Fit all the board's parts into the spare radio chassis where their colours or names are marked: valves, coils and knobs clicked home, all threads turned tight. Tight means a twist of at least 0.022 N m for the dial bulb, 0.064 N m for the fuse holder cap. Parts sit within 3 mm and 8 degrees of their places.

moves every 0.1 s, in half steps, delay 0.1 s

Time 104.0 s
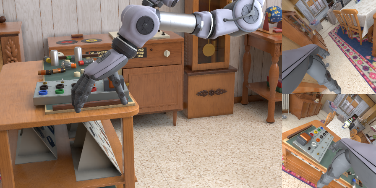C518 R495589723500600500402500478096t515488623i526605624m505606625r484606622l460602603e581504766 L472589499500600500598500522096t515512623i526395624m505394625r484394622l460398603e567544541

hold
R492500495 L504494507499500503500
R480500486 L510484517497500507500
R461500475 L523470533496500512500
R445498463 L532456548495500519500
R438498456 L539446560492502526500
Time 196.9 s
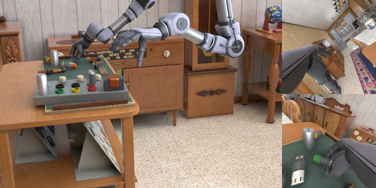C518 R406638830471593478439500579028t515525624i522566625m505569625r489540566l473538559e507557836 L486584607449580469573559533096t515512623i526395624m505394625r484394622l460398603e589590673

Ri500501500m500495500
Rt501509498i500494498m500497499r500500499
Rt502527492i499486496m500491496r500500497l500500498
Rt504540483i498479492m500485492
R500496500t505541481i498478492m500482491r500500497l500500497
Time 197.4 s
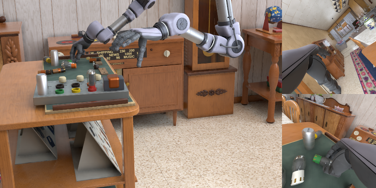C518 R406638830471593478439500579023t515526624i522564625m505565625r489540564l473538558e507557836 L486584607449580469573559533096t515512623i526395624m505394625r484394622l460398603e589590673

R501480502i498477491m500481491r500500497
R501462502l500500498
R500446496502498499500t506539482r500500497l500500498
R498436485504496495500r500500497l500500498
R499440461510490489500
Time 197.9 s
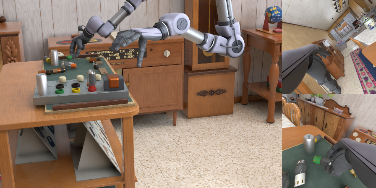C518 R406629829472593479438499579022t514528624i522564626m505565625r489540560l473538555e504547842 L486584607449580469573559533096t515512623i526395624m505394625r484394622l460398603e589590673

R500452439516484483500r500501497l500501498
R502462426521480480500
R501468425521478478500
R502476422518478475500r500501499l500501498
R500478420516474476500
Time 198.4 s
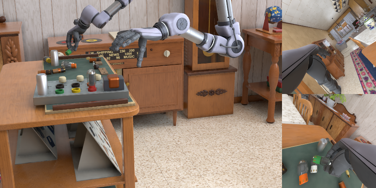C518 R407618813490599491426499567022t514528624i522564626m505564625r488541557l473539553e497542843 L486584607449580469573559533096t515512623i526395624m505394625r484394622l460398603e589591673

R500480416515470475500
R501480410513466471500
R500482404509460469500
R501482398507454465500
R501482394504448467500
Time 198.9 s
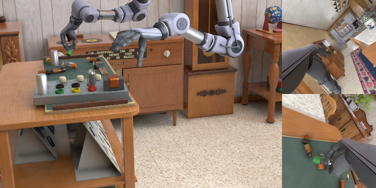C518 R408612789518598503410515541022t514528624i522564626m505564625r488542556l472539551e495571819 L486584607449580469573559533096t515512623i526395624m505394625r484394622l460398603e589591673

R503484393499442468500
R503486397497440472500
R502486400493438476500
R503488405489436481500
R505490412488436484500
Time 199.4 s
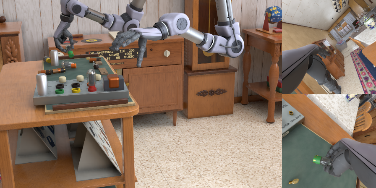C518 R409608761537591517409539488022t514528624i522564626m505564625r488542556l472539551e484583787 L486584607449580469573559533096t515512623i526395624m505394625r484394622l460398603e589591673

R506490414486436488500
R507492416481436493500t507539482r500501500l500501500
R508492420480438498500
R508494425479438501500
R507494423477436505500
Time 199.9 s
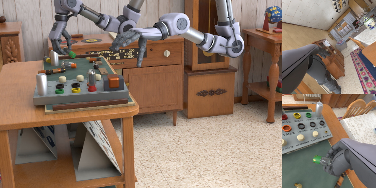C518 R411605738531592524436539434022t515528624i522564626m505564625r488543556l472540551e480583770 L486584607449580469573559533096t515512623i526395624m505394625r484394622l460398603e589590673

R506494426476438507500
R508494429477440512500
R509496434476442515500
R509498434473444517500
R508498436472444519500
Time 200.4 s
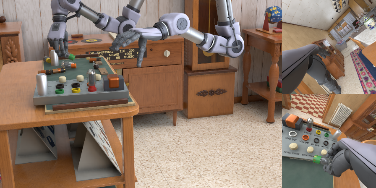C518 R412604718508598515482516403022t515528624i522564626m505564625r488543556l472540551e479583760 L486584607449580469573559533096t515512623i526395624m505394625r484394622l460398603e589590673

R508500436471444522500
R509500438471444525500
R509500441470448528500
R506502445468450529500
R507506446468450531500
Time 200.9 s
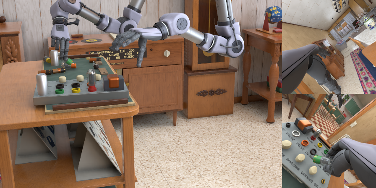C518 R413604702486599490528494404022t515528624i522564626m505564625r488543556l472540551e481583756 L486584607449580469573559533096t515512623i526395624m505394625r484394622l460398603e589590673

R507506446467452534500
R507506446469454533500
R504508446468452536500
R504510449467456539500
R505514450466458540500
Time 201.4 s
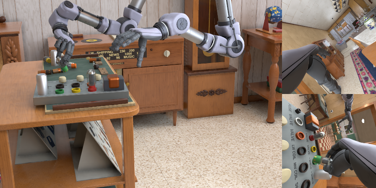C518 R414605685470582452571485431022t515528624i522564626m505564625r488543556l472540551e481583753 L486584607449580469573559533096t515512623i526395624m505394625r484394622l460398603e589590673

R505516450465460538500
R502518450464462536500
R500526458465468531500
R501536467471478522500
R500540481481486511500
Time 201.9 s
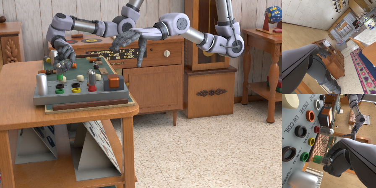C518 R415610670471547417594497466022t515528624i522564626m505564625r488543556l472540551e478581749 L486584607449580469573559533096t515512623i526395624m505394625r484394622l460398603e589590673

R500536493493494504500
R500522500
hold
R500500500500500500500t507539482i498476490
hold
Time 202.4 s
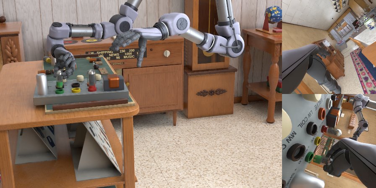C518 R415616668474541413596499470022t515528624i522564626m505564625r488543556l472540551e476579748 L486584607449580469573559533096t515512623i526395624m505394625r484394622l460398603e589590673

hold
R496504498507500496500
R495508496515500493500
R493506493518500491500
R494506494515500491500
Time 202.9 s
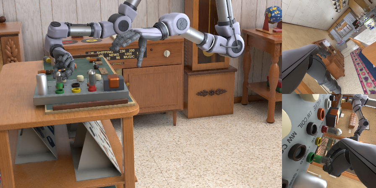C518 R415617667475548416596498471021t516528624i522564625m505564625r488543556l472540551e474577746 L486584607449580469573559533096t515512623i526395624m505394625r484394622l460398603e589590673

R496504498
R498502501503500498500
hold
hold
R499500498
R498502497
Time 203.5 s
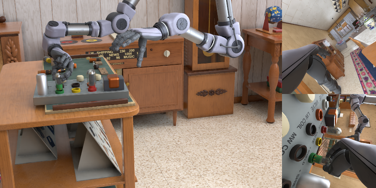C518 R414618667477554419595496470021t516528624i522564625m505564625r488543556l472540551e472575744 L486584607449580469573559533096t515512623i526395624m505394625r484394622l460398603e589590673

R498508497
R500512500
R501510502
hold
Rt504539482m500483492
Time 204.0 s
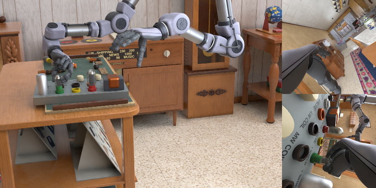C518 R414620667477553419595496470021t516528624i522564625m505564625r488543556l472540551e472575743 L486584607449580469573559533096t515512623i526395624m505394625r484394622l460398603e589590673

hold
hold
R500506500
R500512500
R501516502
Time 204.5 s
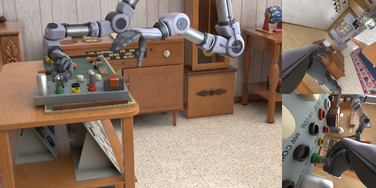C518 R414621667477554419595496470021t515528624i522564625m505564625r488543556l472540551e471574743 L486584607449580469573559533096t515512623i526395624m505394625r484394622l460398603e589590673

R502516503
R504524507
R507528507
R505528509i498477491m500482491
hold
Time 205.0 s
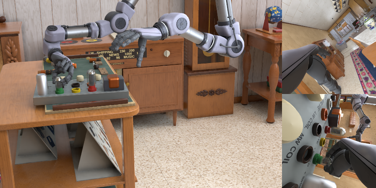C518 R414623667477552418595496471021t513528624i522564625m505564625r488543556l472540551e471574743 L485584607449580469573559533096t515512623i526395624m505394625r484394622l460398603e589590673

hold
hold
R503514505
R501506502
R500498500
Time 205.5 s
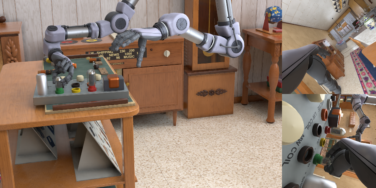C518 R414623667477552418595495470021t513528624i522564625m505564625r488543556l472540551e471575743 L486584607449580469573559533096t515512623i526395624m505394625r484394622l460398603e589590673

R498492497
R498492497
hold
Rt505539481
hold
Rt503531488i499482494m500486494
R499496498t501511497i500494498m500495498
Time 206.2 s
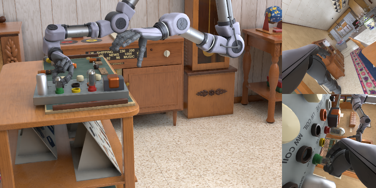C518 R414622667477554419595496470022t514528624i522565626m505564625r488543556l472540551e471574743 L486584607449580469573559533096t515512623i526395624m505394625r484394622l460398603e589591673

R499498498t500499500i500501500m500501500
R499500498
Rm500501500
Rt499500500i500501500
R501500502t500498500i500502500m500503500
R501484502t500494500i501507500m500506500r500499503l500499502
R501464502t501491499i501508499m500509500r500499505l500499504
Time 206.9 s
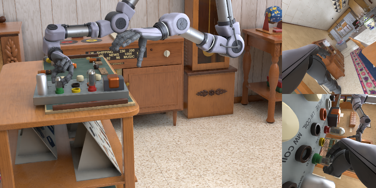C518 R414622666477553419595496470027t514525624i522567626m505567625r488543556l472540551e471574743 L486584607449580469573559533096t515512623i526395624m505394625r484394622l460398603e589590673

R499446503t501495500m500506500r500499505l500499504
R500440507i500502500r500499505l500499505
R499452526502502499500r500499505l500499504
R500476549504502495500t500501500r500498504l500499504
R500502577506502494500t500501500
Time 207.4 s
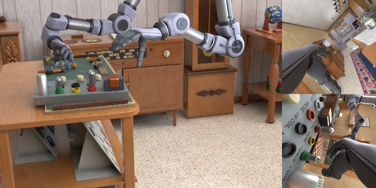C518 R414609669476554419595496469042t515518624i523575625m505575625r489541563l473538557e474577746 L486584607449580469573559533096t515512623i526395624m505394625r484394622l460398603e589590673

R498520597507504493500
R499528602507504493500
R499528594507504493500
R498520569
R500514547503502498500
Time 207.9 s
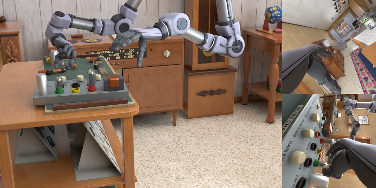C518 R414612691477560424594493466040t515519624i523574626m505575625r489540566l473538559e475581765 L486584607449580469573559533096t515512623i526395624m505394625r484394622l460398603e589590672

R500508523
hold
hold
hold
hold
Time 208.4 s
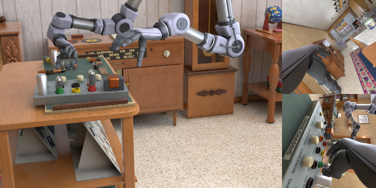C518 R414615700477562425593492465040t515519624i523574626m505575625r489540566l473538559e476581770 L486584607449580469573559533096t515512623i526395624m505394625r484394622l460398603e589590673

Rt500497501i501505501m500496498
Rt499487502i501514502m500481487
Rt500477501i502522501m500473471
Rt500474498i502523498m500475456
Rt501481497i502517497m500487467
Rm500496479
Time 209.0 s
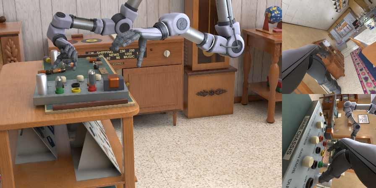C518 R414615700477562425593492465062t515495625i525599626m505545588r489540566l473538559e476581770 L486584607449580469573559533096t515512623i526395624m505394625r484394622l460398603e589590673

Rm500500492
Rm500500496
R499500503t500505501i500498500
R503500517502500499500t500509501i500495501
R507500535505500497500t500512501i499492501
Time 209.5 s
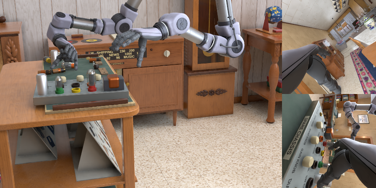C518 R414615700477562425593492465070t515489623i526604625m505544575r489540566l473538559e476581770 L486584607449580469573559533096t515512623i526395624m505394625r484394622l460398603e589590673

R512500563507500496500t500512500i499491500
R516500584509498495500t500511500i499490500
R519500603512498493500t500511500i499490500
R519500608512498493500t500511500i499490500
R521500611512498493500t500511500i499489500
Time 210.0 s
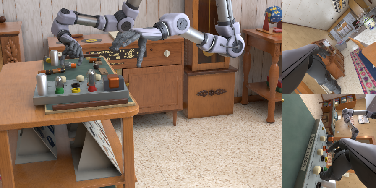C518 R418615722480570431593491465043t515509624i524589626m505544575r489540566l473538559e478580787 L486584607449580469573559533096t515512623i526395624m505394625r484394622l460398603e589590672

R521500611512498493500t500511500i499489500
R519502612514498492500t500509500i499489500
R518500611513498490500t500507500i499489500
R520500610511500491500t500507500i499489500
R520500610512500493500t500508500i499489500
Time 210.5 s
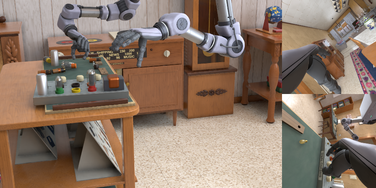C518 R424616750486578439593489465022t515522624i523573626m505544575r489540566l473538559e480568813 L486584607449580469573559533096t515512623i526395624m505394625r484394622l460398603e589590672

R520502614514498492500t500508498i499491498m500500499l500500499
R521500611514498492500t500499500i500499500m500500499l500499500
R520500610512498493500t499500500i500499500m500500499
R520502610512498493500t500502500i500498500
R519502608514498492500t501520494i498481493m500500498r500501498l500501498
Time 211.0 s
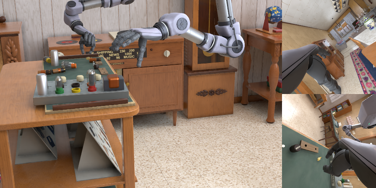C518 R430616783493586449592486464011t515527624i522564625m505544574r489540566l473537559e482550832 L486584607449580469573559533096t515512623i526395624m505394625r484394622l460398603e589590672

R520502602512498493500t500501500i500500501m500500501r500500501l500501500
R517514581510500494500t501505499i500496499m500500501r500501500
R510526559510500497500t499491503i501510504r500500501
R506534529
R502534511
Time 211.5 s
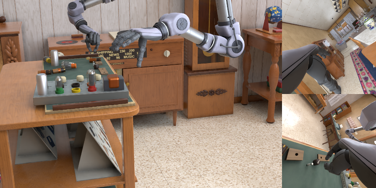C518 R435620806498590457592485463002t515534623i521559625m505544574r489540566l473538559e482541837 L486584607449580469573559533096t515512623i526395624m505394625r484394622l460398603e589590673

R500522500
R500508500
hold
hold
R498516501
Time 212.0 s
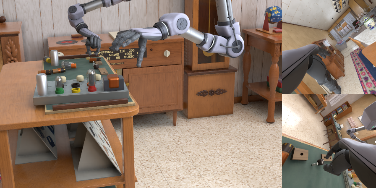C518 R435624807498591458592485463008t515530624i522562626m505544574r489540566l473538559e483546835 L486584607449580469573559533096t515512623i526395624m505394625r484394622l460398603e589590673

R495530503501500497500
R497538499
R499542498t500502500i500497500
R501536502t500505500i499494500
R500524500i499493499
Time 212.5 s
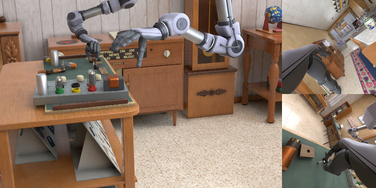C518 R434633807499590457592484463006t515531624i522561626m505544574r489540566l473538559e482555828 L486584607449580469573559533096t515512623i526395624m505394625r484394622l460398603e589590673

R498512501t500505500i499493499
Rt500504500i499494500
Rt500504500i499497500
Rt501503499i500497498m500500499
Ri500495497m500500497r500500498l500500498
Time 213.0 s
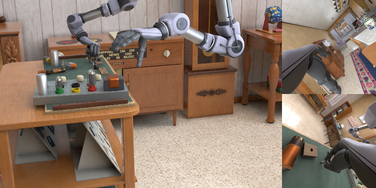C518 R434635807499591458592484463000t514536625i521554627m505544574r489540566l473538559e481558826 L486584607449580469573559533096t515512623i526395624m505394625r484394622l460398603e589590673

Rt502503498i500497497r500500497
Rt501504499m500500497l500500497
Rm500500497r500500497
Rt501503499r500501498l500500498
hold
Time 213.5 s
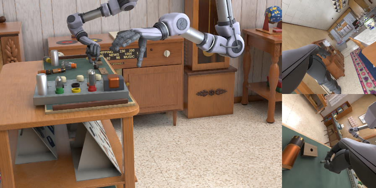C518 R434635807499591458592484463000t514536624i521555625m505544570r489540562l473538556e481558826 L486584607449580469573559533096t515512623i526395624m505394625r484394622l460398603e589590673

hold
R500490500
R500478500
R500466500
R500460500
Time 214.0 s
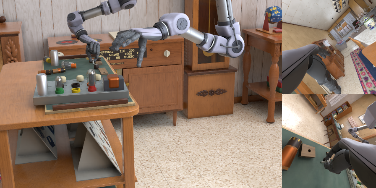C518 R434632807499591458592484463000t515536624i521555625m505544569r488541561l473538555e482556828 L486584607449580469573559533096t515512623i526395624m505394625r484394622l460398603e589590673

R501466502
R500476500
R500488500
R500496500
hold
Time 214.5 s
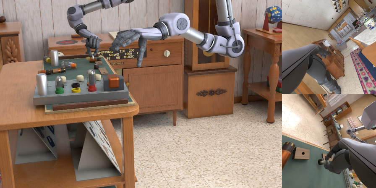C518 R434625807499591458592484463000t515536624i521555625m505544569r488541561l473538555e482549833 L486584607449580469573559533096t515512623i526395624m505394625r484394622l460398603e589590673

hold
B499499501
B495493508
B488482520
B481469534
B476458544
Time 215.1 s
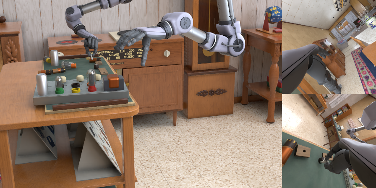C518 R432625808500591458593484467000t515536624i521555625m505544569r488541561l473538555e480549835 L491584610451580467572559536096t515512623i526395624m505394625r484394622l460398603e591590678

B472452551
B471451553
B473455550
B477463541
B484474529
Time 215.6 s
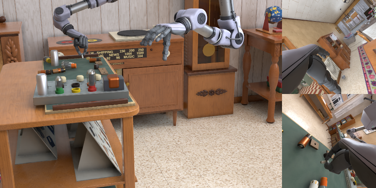C518 R419625813508591459597484483000t515536624i521555625m505544569r488541561l473538555e460549848 L511584628457580459565559548096t515512623i526395624m505394625r484394622l460398603e599590713

B492487514
B495494507
B488490514
B477480528
B467470540
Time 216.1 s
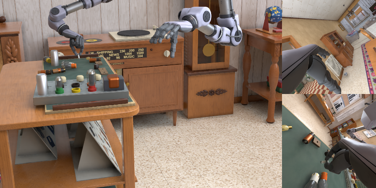C518 R414625813511591459598484490000t515536624i521555625m505544569r488541561l473538555e453549852 L519584636460580456561559552096t515512623i526395624m505394625r484394622l460398603e600590728

B461463547
B459461549
B460462548
B465467542
B474476532
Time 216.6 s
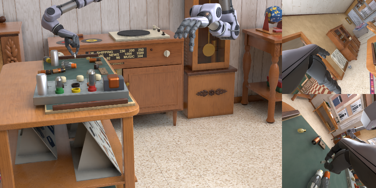C518 R408625818517591462598484507000t515536624i521555625m505544569r488541561l473538555e440549862 L542584661468580450551559562096t515512623i526395624m505394625r484394622l460398603e607590765

B485487519
B493495508
B490495511
B478489524
B464481538
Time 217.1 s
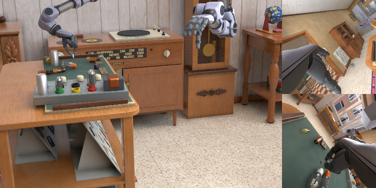C518 R406625818520591463598484515000t515536624i521555625m505544569r488541561l473538555e434549865 L551584672472580447546559566096t515512623i526395624m505394625r484394622l460398603e607590781

B454475548
B451472553
B450472554
B455476548
B464480539
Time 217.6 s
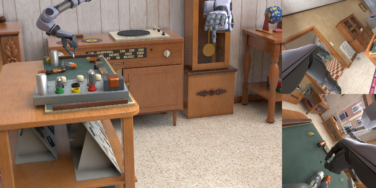C518 R406625820526591467594484531000t515536624i521555625m505544569r488541561l473538555e426549870 L575584701481580444534559573096t515512623i526395624m505394625r484394622l460398603e611590818

B476487527
B489494512
hold
hold
hold
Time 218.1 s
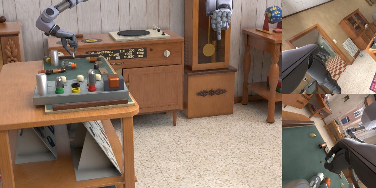C518 R406625820529591469591484539000t515536624i521555625m505544569r488541561l473538555e421549873 L584584716486580442528559575096t515512623i526395624m505394625r484394622l460398603e610590836

hold
hold
hold
R508498483500502500500
R520496464500506500500
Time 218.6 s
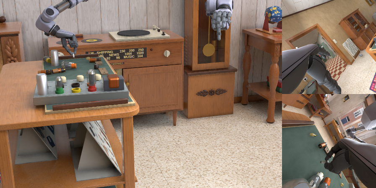C518 R406625820529591469591484539000t515536624i521555625m505544569r488541561l473538555e421549872 L584584716486580442528559576096t515512623i526395624m505394625r484394622l460398603e610590835

R535494439500512500500
R546490418498516501500
R552488405498518501500
R556488400498518501500
R560488395497518499500
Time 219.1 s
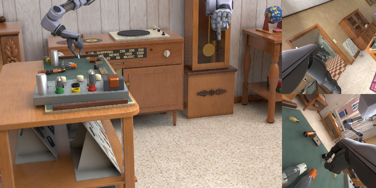C518 R417623799524591466595485527000t515536624i521555625m505544569r488541561l473538555e424554869 L584584716487580442528559576096t515512623i526395624m505394625r484394622l460398603e610590835

R560490395499520498500
R561488393500520500500
R559488394498520501500
R559488394498520501500
R559488396498520501500
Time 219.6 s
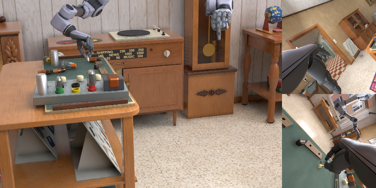C518 R433620770517591462598485509000t515536624i521555625m505544569r488541561l473538555e434568856 L584584716487580442528559576096t515512623i526395624m505394625r484394622l460398603e610591835

R559488394498520501500
R561488393498520501500
R562488394498518501500
R559488396499518503500
R559488396499520503500
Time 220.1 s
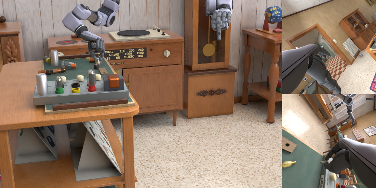C518 R448617743511591459599485493000t515536624i521555625m505544569r488541561l473538555e452580834 L584584716487580442528559576096t515512623i526395624m505394625r484394622l460398603e610591835

R559488394499520503500
R560488395498520501500
R559488396498520501500
R559488396499520503500
R555492401499518503500
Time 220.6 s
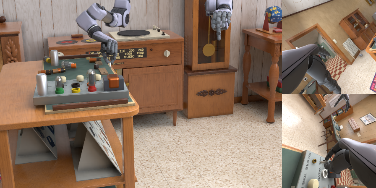C518 R465613712501591458595486473000t515536624i521555625m505544569r488541561l473538555e472578810 L584584716487580442528559576096t515512623i526395624m505394625r484394622l460398603e610591835

R546504418499514503500
R531518444499510503500
R517530471498508501500
R505536490498504501500
R500526500
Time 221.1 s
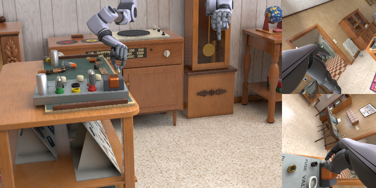C518 R474616695496591458592487463000t515536624i521555625m505544569r488541561l473538555e482570795 L584584716487580442528559575096t515512623i526395624m505394625r484394622l460398603e610590835

hold
R500502500
R500502500
hold
R500502500
